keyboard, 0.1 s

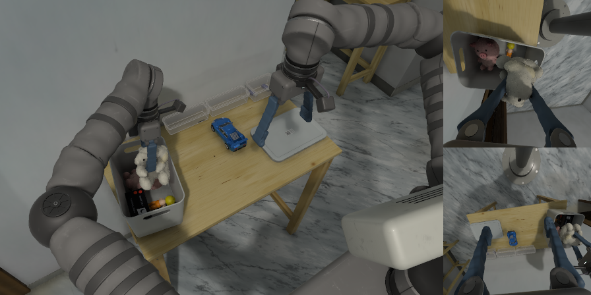R 162 567 504, 0 100 0, -84 0 -55, 124. L -163 746 518, -3 98 -20, 41 -17 -90, 13. Camera 993, 3 79 61, 100 -4 0

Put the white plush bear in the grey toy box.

L> d1 f12 x6
